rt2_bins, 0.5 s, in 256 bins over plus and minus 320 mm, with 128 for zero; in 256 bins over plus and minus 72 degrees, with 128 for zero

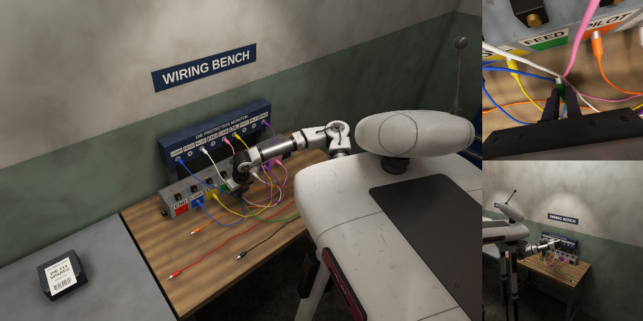R 649 232 912, 15 6 -99, 37 -93 0, 13. Base. Camera -212 439 1872, 73 -19 -65, -26 -97 -1

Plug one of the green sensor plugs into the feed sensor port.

0 136 132 127 128 127 128 254 128 128 128
